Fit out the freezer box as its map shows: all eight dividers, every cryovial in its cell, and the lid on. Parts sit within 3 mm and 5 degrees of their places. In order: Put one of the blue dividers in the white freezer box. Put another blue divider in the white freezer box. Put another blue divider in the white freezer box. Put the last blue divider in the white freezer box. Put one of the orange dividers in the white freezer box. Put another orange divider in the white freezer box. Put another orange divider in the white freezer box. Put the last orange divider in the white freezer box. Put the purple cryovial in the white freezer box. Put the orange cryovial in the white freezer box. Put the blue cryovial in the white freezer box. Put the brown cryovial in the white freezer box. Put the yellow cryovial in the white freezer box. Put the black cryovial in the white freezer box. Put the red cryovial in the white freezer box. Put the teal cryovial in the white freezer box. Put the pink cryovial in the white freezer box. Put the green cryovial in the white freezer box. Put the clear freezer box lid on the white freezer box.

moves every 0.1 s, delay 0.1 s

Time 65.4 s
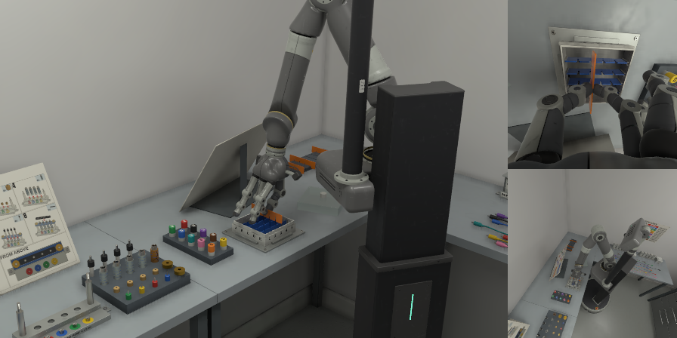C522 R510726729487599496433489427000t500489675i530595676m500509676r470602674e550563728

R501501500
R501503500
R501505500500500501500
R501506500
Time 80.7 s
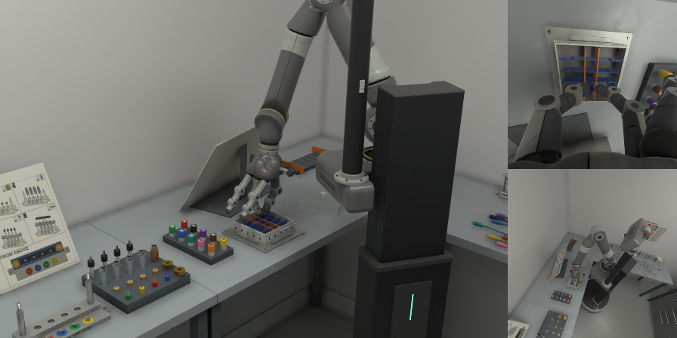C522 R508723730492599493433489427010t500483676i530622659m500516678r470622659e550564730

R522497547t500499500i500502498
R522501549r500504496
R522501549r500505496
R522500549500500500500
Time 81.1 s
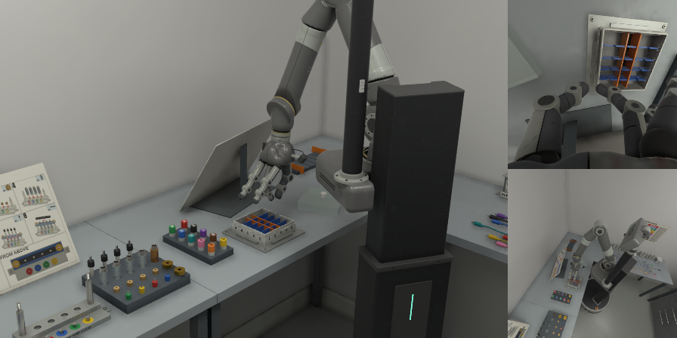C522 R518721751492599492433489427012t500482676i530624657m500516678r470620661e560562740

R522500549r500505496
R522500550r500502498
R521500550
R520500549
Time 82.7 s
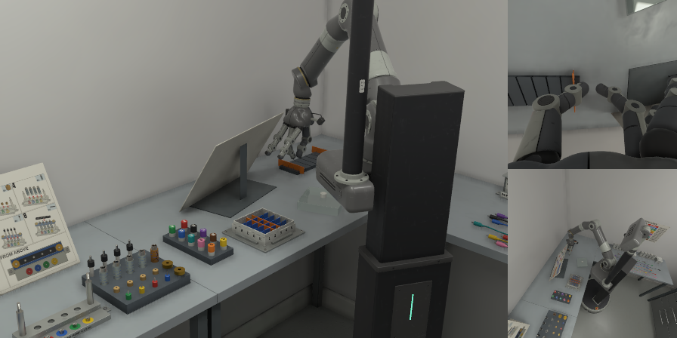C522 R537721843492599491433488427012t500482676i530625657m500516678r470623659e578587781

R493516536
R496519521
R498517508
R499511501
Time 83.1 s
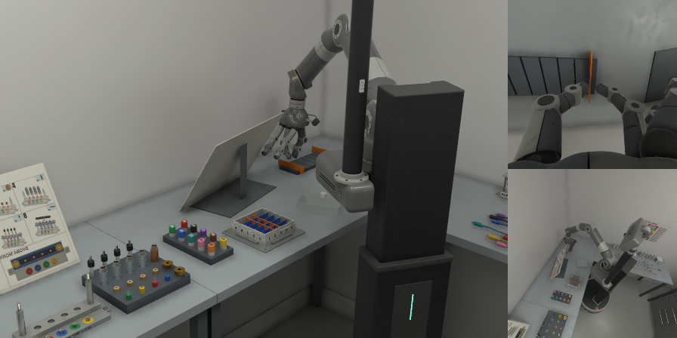C522 R535729856492599490433488427012t500482676i530625657m500516678r470623659e575601790

R500505500
R500502500
hold
hold
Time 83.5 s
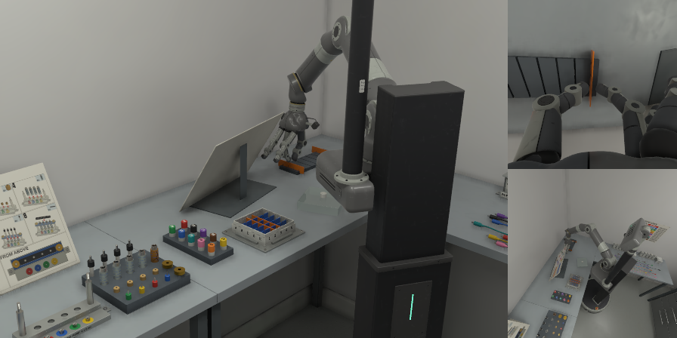C522 R535731857492599491433488427012t500482676i530625657m500516678r470623659e574603791

R500505499500499500500
R499511500
R499512501
R500510500
R501506499
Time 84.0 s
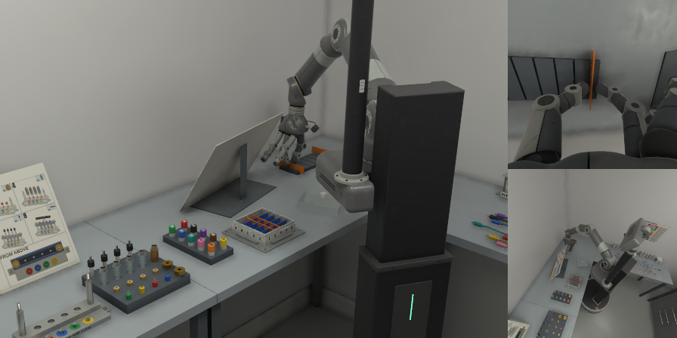C522 R534734857492599491434488426012t500482676i530625657m500516678r470623659e574606792

hold
R500500500
Rt500504500m500496500r500502498
Rt500505500m500495500
Rt500505500
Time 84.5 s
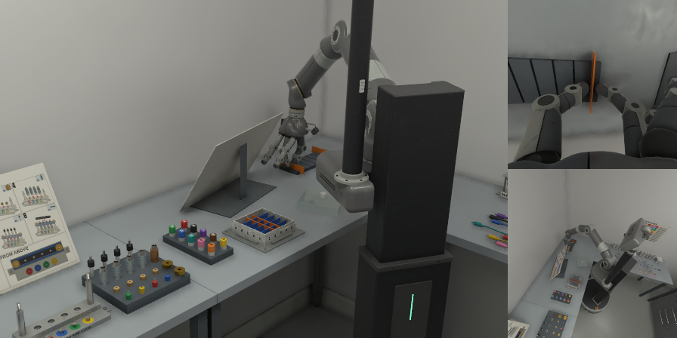C522 R535736857492599491434488426011t500482676i530625657m500516678r470623659e574607792

Rt500505500m500495500
Rt500505500m500495500
Rt500505500m500495500
Rt500505497i500498502m500492496r500502498
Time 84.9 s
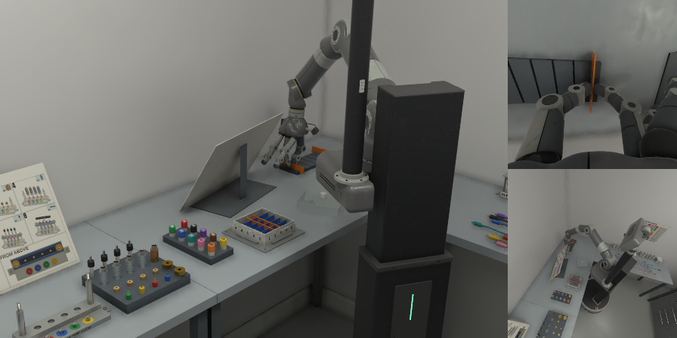C522 R535736857492599491434488426000t500487676i530625657m500511678r470622660e574607792

Rt500511494i500494505m500482490r500498502
Rt500516491i500493506m500475485r500494505
Ri500492506m500476487r500492506
Ri500492506r500492506
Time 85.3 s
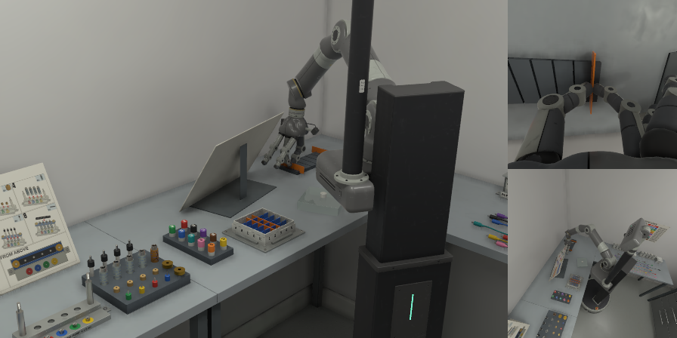C522 R535736857492599491434488426000t500489675i530620661m500509677r470619662e574607792

Rt500515493i500492506r500494504
Ri500492505r500498501
R500498500i500492505
R500491500i500492505r500502498
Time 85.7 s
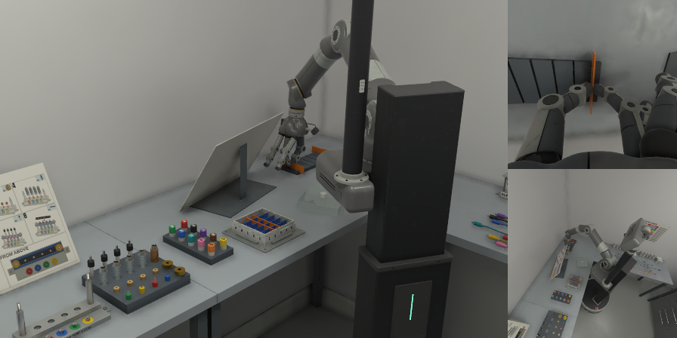C522 R535736857492599491434488426000t500489675i530611668m500509677r470606672e574607792

R500481499i500492505
R501471496i500492505
R502465489i500493504
R505474472e504466480
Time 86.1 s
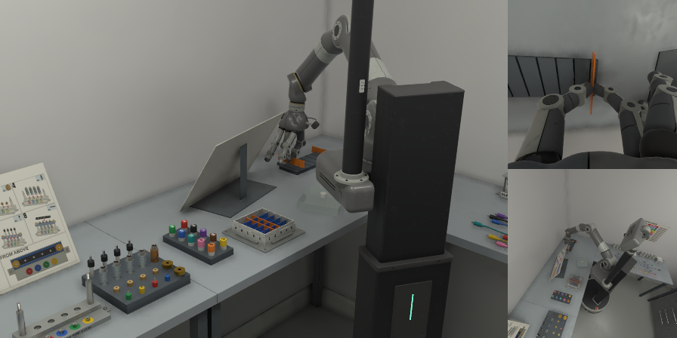C522 R535728856492599492434488426000t500489675i530601674m500509677r470602674e575601790

R508487457e505464476
R509496449e506467476
R509499447e506471476
R508500447e505474477
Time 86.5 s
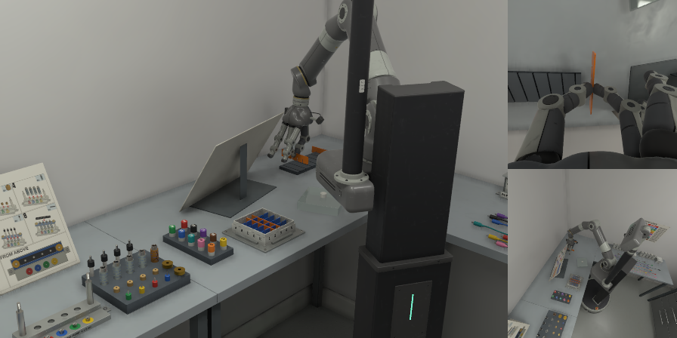C522 R538721839492599492434489426000t500489675i530597676m500509677r470602674e577586780

R506500447e504476477
R503500447e501478477
R499500446
R494500447500500500500
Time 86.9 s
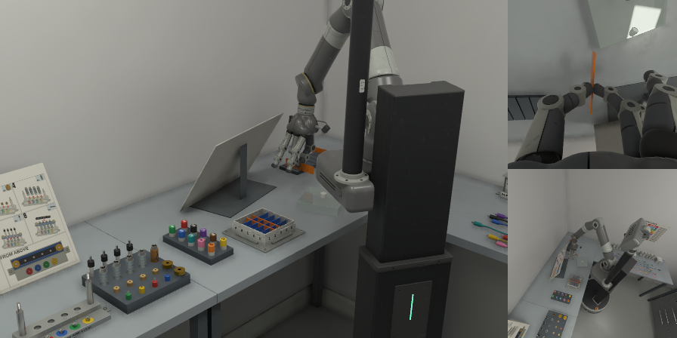C522 R540721815492599492433489426000t500489675i530597676m500509677r470602674e579574769

R490500447
R486500448
R483500450
R480500450
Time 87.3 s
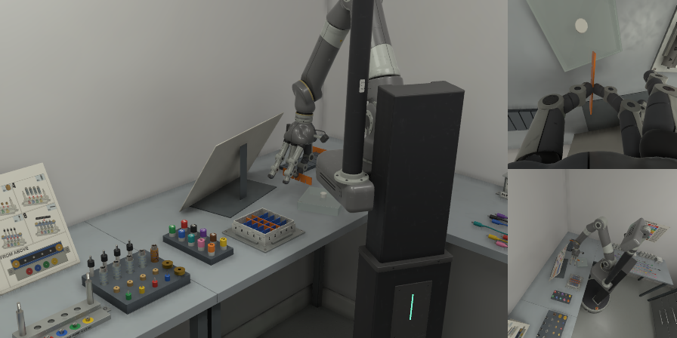C522 R536721791492599493433489426000t500489675i530597676m500509677r470602674e576567759

R479499450
R478499451
R477500452
R477500452500501500500
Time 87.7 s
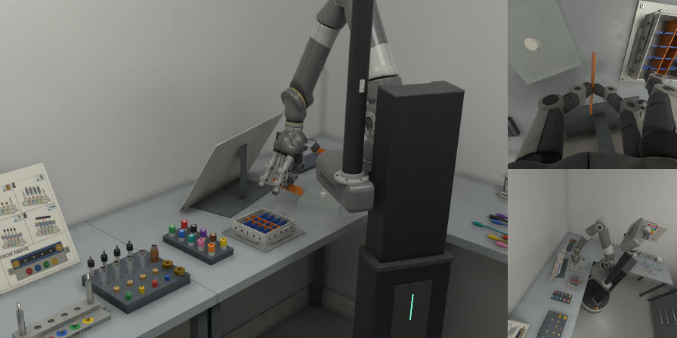C522 R526721769492599493433489426000t500489675i530597676m500509677r470602674e569564749

R477500452
R476500452
R476500452
R476500452
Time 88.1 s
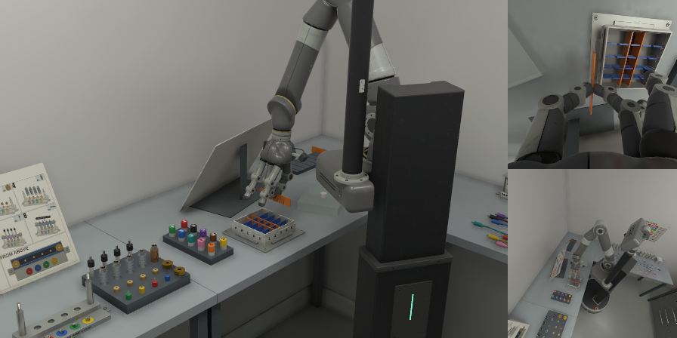C522 R516721747492599493433490427000t500489675i530597676m500509677r470602674e560562739

R476500453
R478503457
R481507464e479505480
R488509477
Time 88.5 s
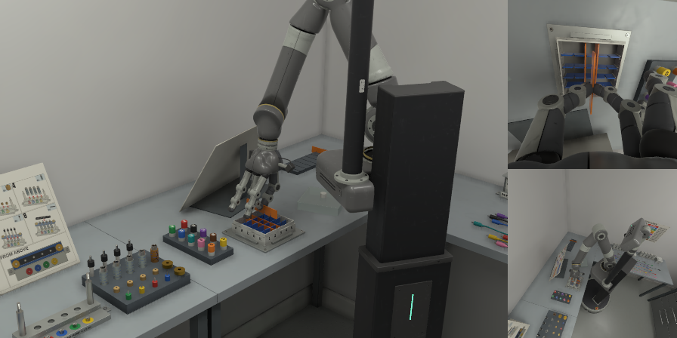C522 R505721727492599493433490427000t500489675i530597676m500509677r470602674e551562728

R494509489
R499507497
R500504500
hold
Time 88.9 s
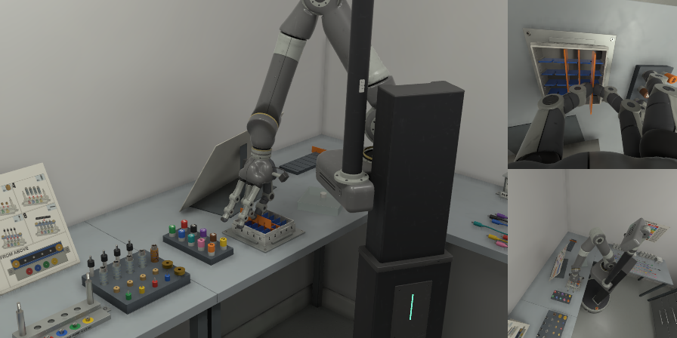C522 R502725720492599493433490427000t500489675i530597676m500509677r470602674e545565724

hold
hold
R500501500
R500503500
